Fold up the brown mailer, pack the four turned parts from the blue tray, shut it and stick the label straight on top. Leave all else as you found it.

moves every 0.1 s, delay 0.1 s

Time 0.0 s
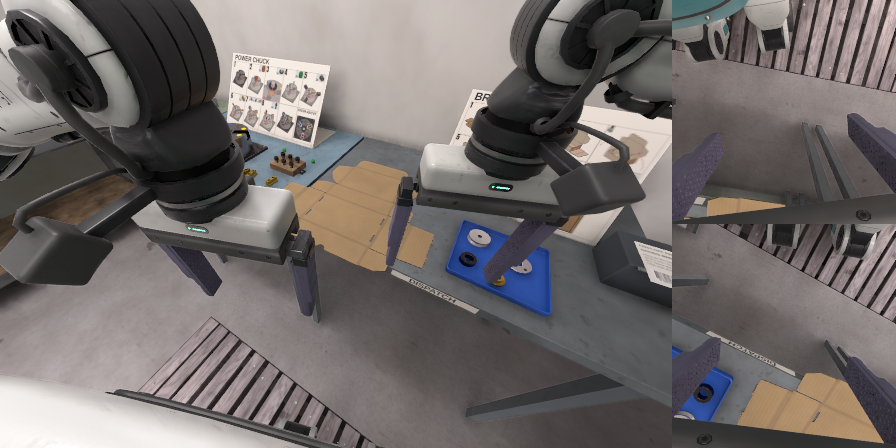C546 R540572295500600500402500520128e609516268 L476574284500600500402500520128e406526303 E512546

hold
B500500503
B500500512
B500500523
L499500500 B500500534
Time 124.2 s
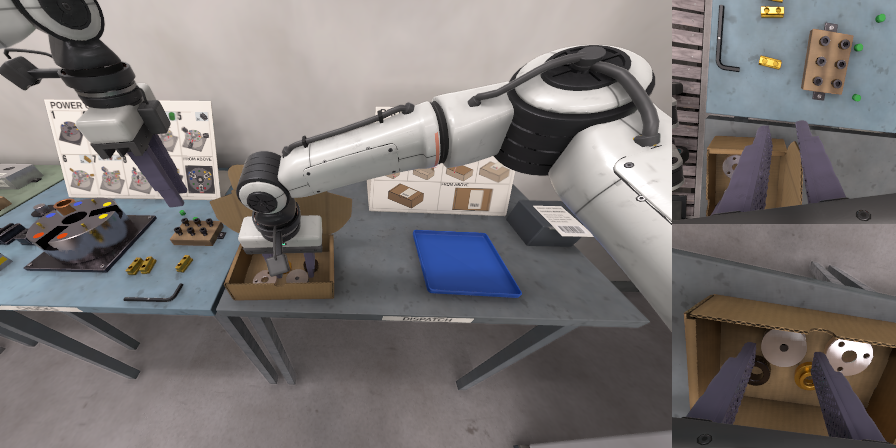C544 R480603321499598518400500497058e552516302 L431565337491599506480492598026e397506270 E495543

R507464501498493499500 L532502515491514508500
R514467499498486497500 L521508510493511507500
R521471498496479496500 L510506506497506504500
R526474496495473495500 L502502502
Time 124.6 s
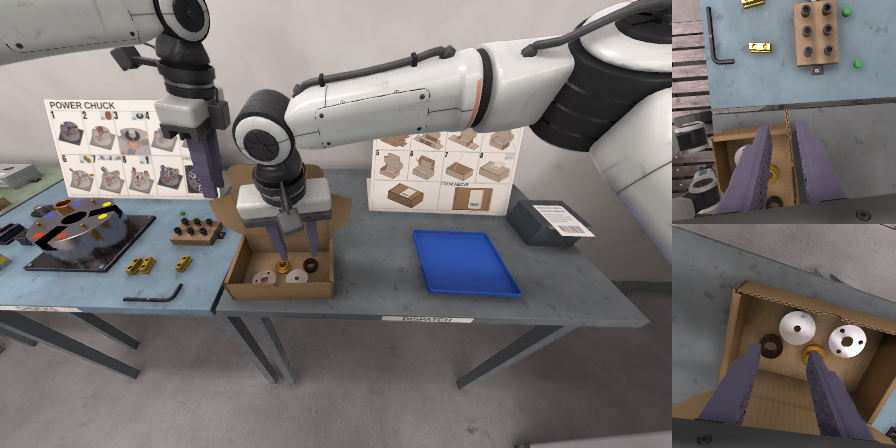C544 R484589321499599515402502481036e557512301 L441567342482598497496502600026e412506280 E495543

R529476496495470494500
R529476497494469494500e521493496
R528476500494469494500
R527476506494469494500
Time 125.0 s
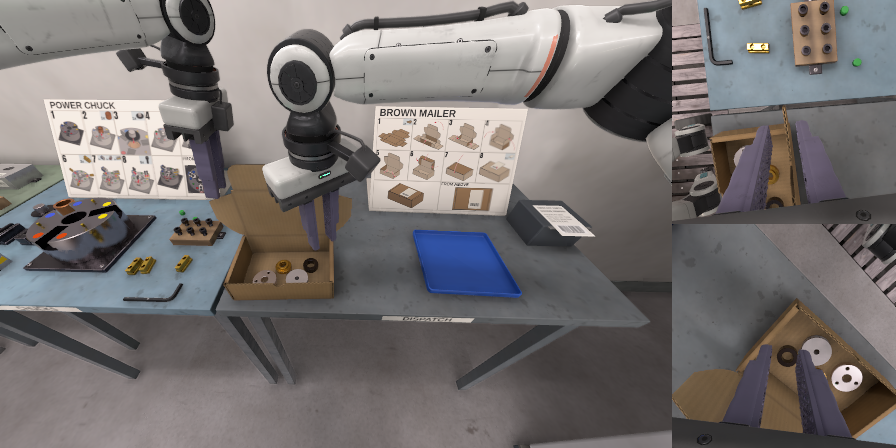C544 R499577320503600506425506434026e570508299 L441567342482598498497501600026e413506281 E495543

R521478516494469494500
R515481526495469494500 L500500500
R510484531495469494500
R507486533495469494500
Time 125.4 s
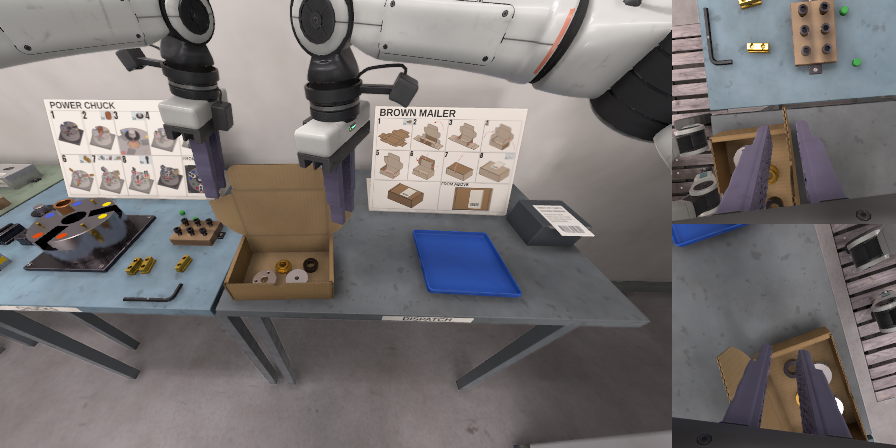C544 R506568328509600501458505409026e570509300 L441567342482598498496501600026e413506281 E495543

R503489534495469494500e469500501
R498494532496471495500e464500500
R491501522498482497500
R488507512
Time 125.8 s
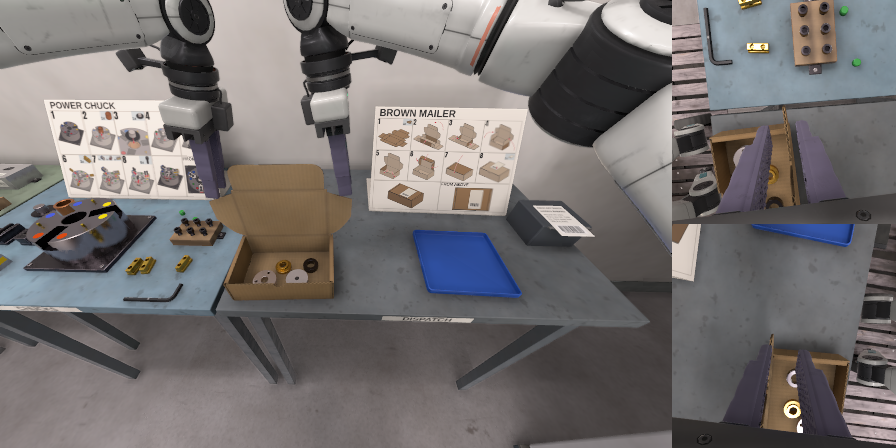C544 R506565343517599498502498400026e554511300 L441567342482598498496501600026e413506281 E495543

R492506506
hold
hold
hold
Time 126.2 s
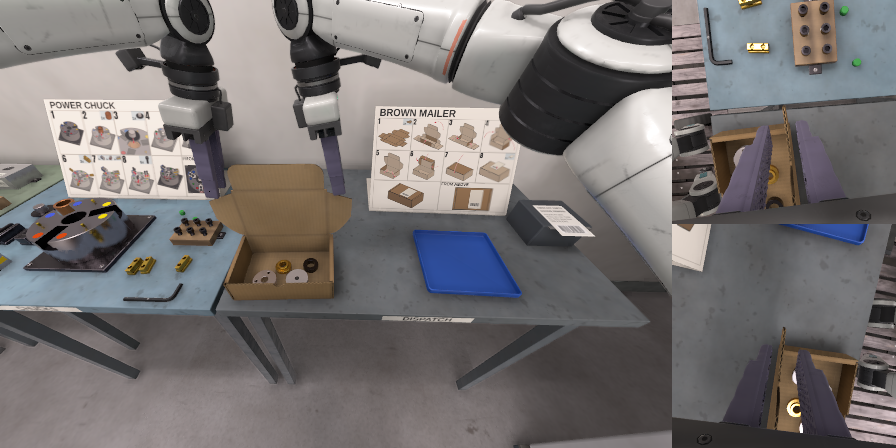C544 R504566344517599499503498400026e551512300 L441567342482598498496501600026e413506281 E495543

R500502501500499500500 L499501501499500499500
R500505502499499500500 L498503502498500499500
R502513502 L498512501
R504521500 L497521500
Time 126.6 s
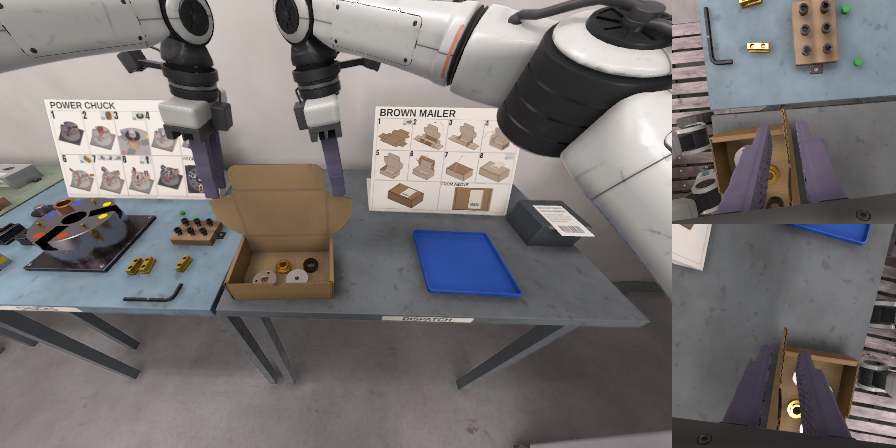C544 R504569345517599498504498400026e551514301 L441570343483598496497503600026e413508281 E495543

R504525499 L495524500
R504523500 L496522499
R503514500 L498513499e497502499
L499504500
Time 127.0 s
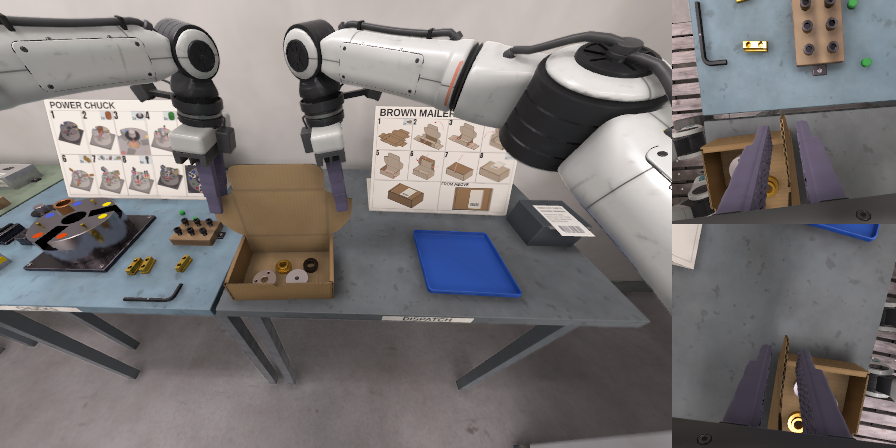C544 R506578345517599498504498400026e555518303 L439578342483598496496503600026e410511281 E495543

hold
R500499499500500500495 L500500500500500500495
hold
R500500500
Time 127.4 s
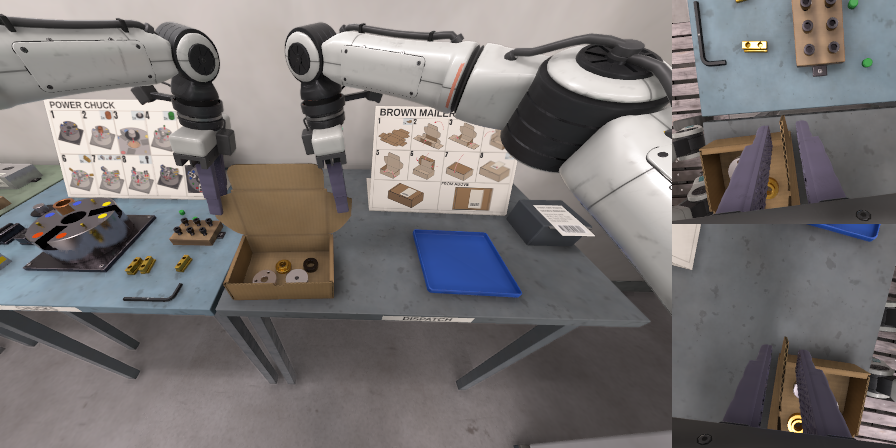C544 R506578345517599498504498400024e555518303 L439578343483598496497503600022e410511282 E495543

L500500500500500500495
R499500500500500500495
L500500500500500500495
R500500500500500500495
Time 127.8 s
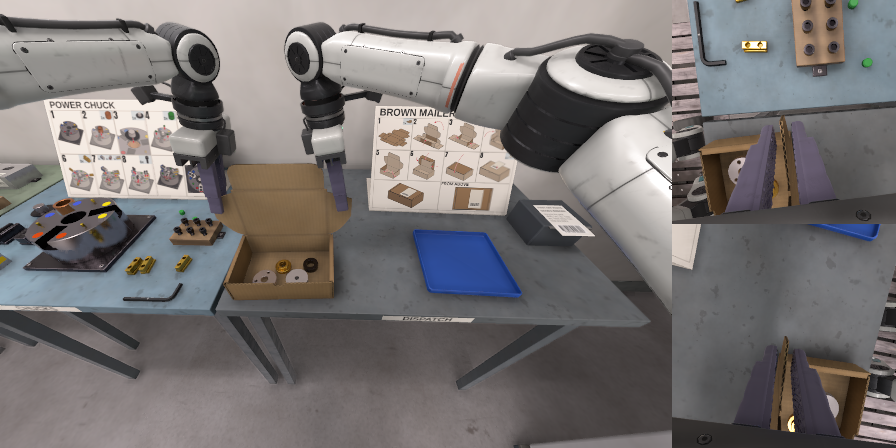C544 R505578345517599498504498400016e555518303 L439578343483598496497503600012e410511282 E495543

L500500500500500500496
R500500500500500500497
R500500500 L500500500500500500497
R500500500500500500497
